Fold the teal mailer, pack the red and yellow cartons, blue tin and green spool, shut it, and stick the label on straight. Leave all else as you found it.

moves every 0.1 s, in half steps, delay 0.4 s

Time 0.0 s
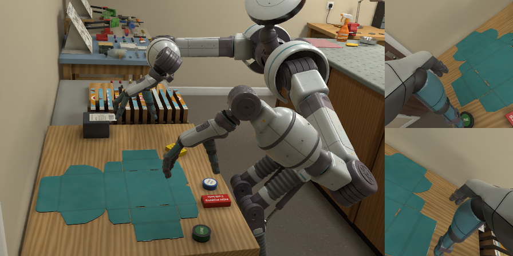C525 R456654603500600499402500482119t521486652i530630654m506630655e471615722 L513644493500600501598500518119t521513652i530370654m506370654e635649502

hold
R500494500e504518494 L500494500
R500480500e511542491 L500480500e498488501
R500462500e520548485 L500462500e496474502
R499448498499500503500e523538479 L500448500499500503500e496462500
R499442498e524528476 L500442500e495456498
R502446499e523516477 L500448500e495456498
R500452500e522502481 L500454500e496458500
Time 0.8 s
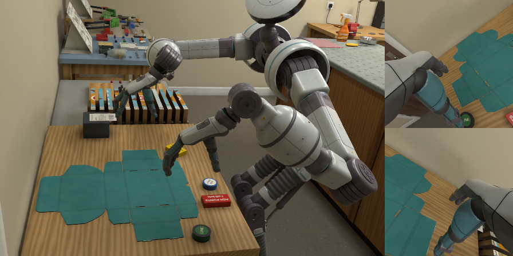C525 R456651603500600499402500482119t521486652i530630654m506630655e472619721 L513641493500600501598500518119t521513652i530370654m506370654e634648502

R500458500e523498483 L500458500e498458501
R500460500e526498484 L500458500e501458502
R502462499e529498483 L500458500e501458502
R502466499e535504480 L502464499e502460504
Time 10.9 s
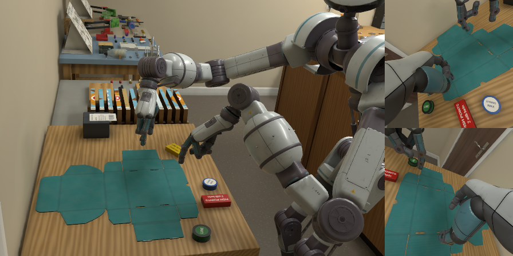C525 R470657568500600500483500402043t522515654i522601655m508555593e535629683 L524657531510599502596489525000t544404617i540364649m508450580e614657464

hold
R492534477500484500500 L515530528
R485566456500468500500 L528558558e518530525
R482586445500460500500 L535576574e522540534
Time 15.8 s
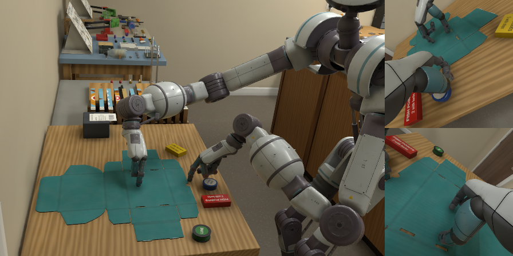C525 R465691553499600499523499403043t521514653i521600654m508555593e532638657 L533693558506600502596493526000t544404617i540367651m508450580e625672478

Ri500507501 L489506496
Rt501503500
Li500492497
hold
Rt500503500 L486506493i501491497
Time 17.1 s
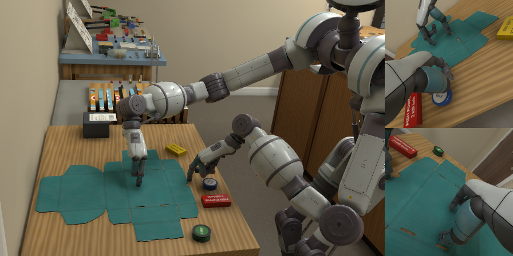C525 R465691553499600499523499403042t521515653i521601655m508555593e533638657 L531693558504600502597495525000t544404617i539375653m508450580e625672478

L484468494i502477491
R501554502t503503500 L482468493i502476491
Ri500509500 L479470492i503476489e475490498
L485484496i501499499
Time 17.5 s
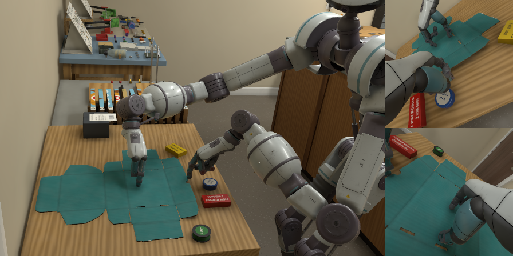C525 R465691553499600499523500403042t522515654i521600655m508555593e532638656 L530688558506600502597494525000t544404617i539375653m508450580e622671479

Li499510505
Rt502502500 Li499510505
Li499508504
Ri499509500
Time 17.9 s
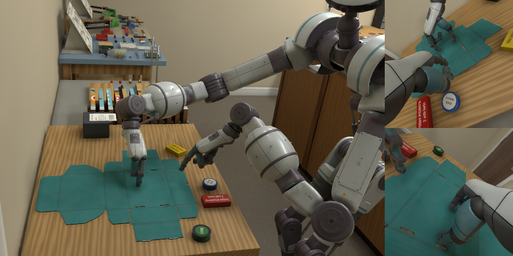C525 R465691553499600499523499403042t523515653i522601654m508555593e532638657 L528682557505600502596495526000t544404617i541351643m508450580e618670479

Li500502501
L492504497
L489506496
Rt503501501 L489508494
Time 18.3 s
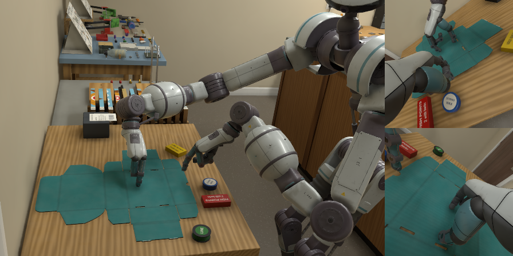C525 R465691553499600499523499403042t523515653i522601654m508555593e532638656 L528681557505600502596495526000t544404617i540362649m508450580e617670479

hold
hold
Rt502501501 L493504499
Ri498509501
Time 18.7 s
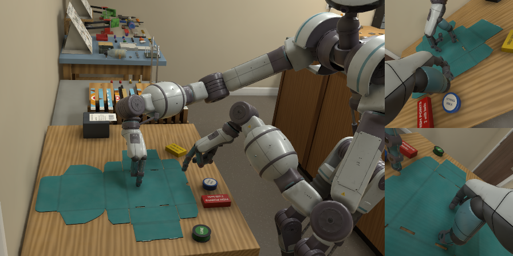C525 R465691553499600499523499403042t522515653i522601654m508555593e532638657 L528681557505600502596495526000t544404617i540364650m508450580e617670479

L507512501501500497500
L534524507502500495500
L545534508501500493500
L533536505501502493500
L512536501
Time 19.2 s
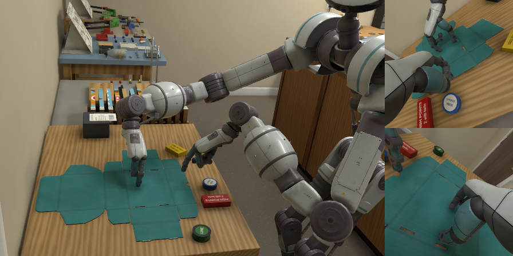C525 R465691553499600499523500403042t522515653i522601654m508555593e532638656 L527682557505600502596495526000t544404617i540364650m508450580e617670479

Rt503500500 L495538498501500497500
L489530496e507500495
Ri500510499
hold
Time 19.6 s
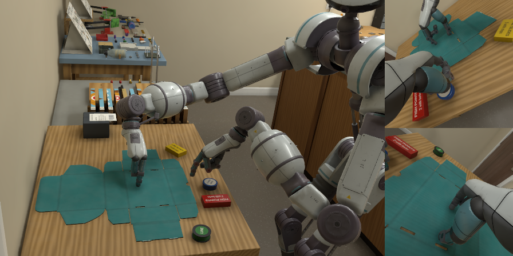C525 R465691553499600499524499403042t522515654i521600655m508555593e532638657 L536687559509600502596491525000t544404617i540364650m508450580e623672479

Ri500511499 L493504499
Ri499510500
L493508499
Ri499510500 L492510497
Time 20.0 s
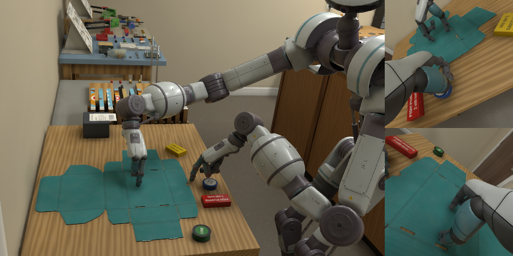C525 R465691553499600499524499403042t522515653i521600655m508555593e532638657 L536692558509600503596490525000t544404617i540364650m508450580e625672478

L492512497
L492512497
L490512498
L483510497
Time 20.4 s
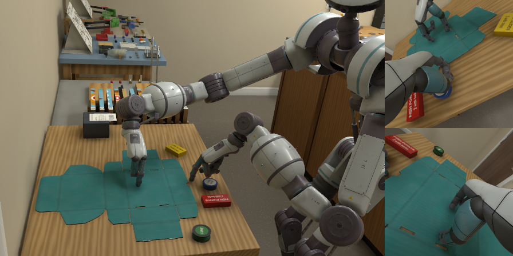C525 R465691553499600499523500403042t523515653i522601654m508555593e532638656 L536692558509600503596490525000t544404617i540364650m508450580e625672478

L480510494
L480512494500500500500
L482512495499500503500
Ri499510501 L482514495499500503500i500496498
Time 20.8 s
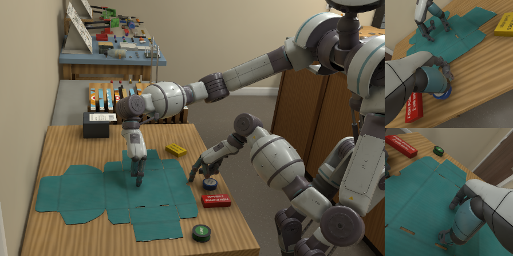C525 R465691553499600499523500403042t522515653i521601654m508555593e532638656 L535693558508600503596491525000t544404617i540364650m508450580e626672478

Rt503499501 L484512494i501495498
Ri499511501 L486510493i501493497
Ri499511500
Li501491497
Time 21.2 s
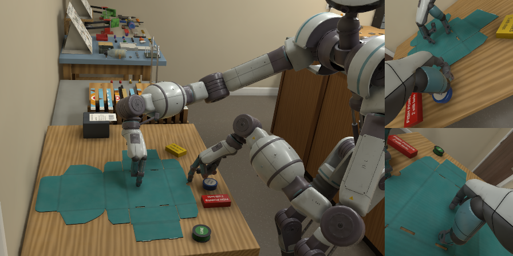C525 R465691553499600499523500403042t522515653i521601654m508555593e532638656 L533693558505600502597495525000t544404617i539370652m508450580e626672478

Li501490496
Li501488496
Li502487495
L487508495i502486495
Ri500512499 L482508493i502485495
L477506493i502484494
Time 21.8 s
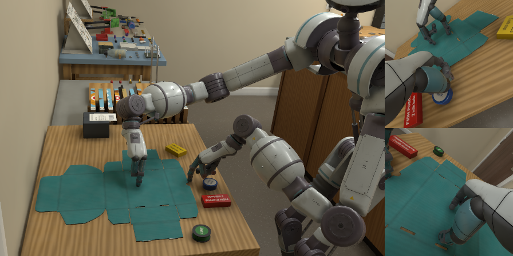C525 R465691553499600499523499403042t522515653i521601655m508555593e532638657 L532693558504600502597496525000t544404617i539372652m508450580e626672477

Rt503498500 L474506492499498498500i502482493
L472504491
L474500490i502478492
L476490491i503475492
L479480492i503473491
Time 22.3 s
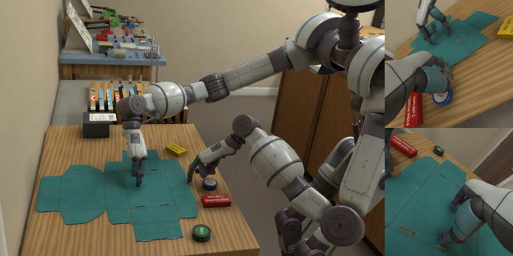C525 R465691553499600499523500403042t522515653i521601654m508555593e532638656 L531693557504600502597495525000t544404617i539374652m508450580e625672478

R503554501 L480472494i503473490
L481470495i504468486
L480468494i504467485
Ri501509501 L477468493i505467485e473488499
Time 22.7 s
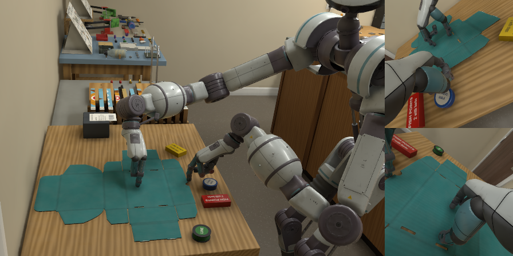C525 R465691553499600499523500403043t522515653i521603654m508555593e532638657 L530691557505600502597495525000t544404617i538377653m508450580e624672478

Rt503497501i501508501 L477476493
Li505473485
Li504485490
Rt502499501i501505500 Li503489492
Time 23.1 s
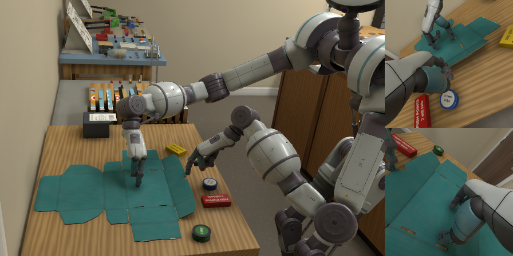C525 R465691553498600499523500403043t522515653i521603654m508555593e532638656 L530685557505600502597495525000t544404617i538371652m508450580e620671479

Rt500504500i501498500m500500499 Li502499499
Rt500508500i501493500m500499496 Li501503502
Ri501493500 Li501506503
Rm500500496 Li500505503
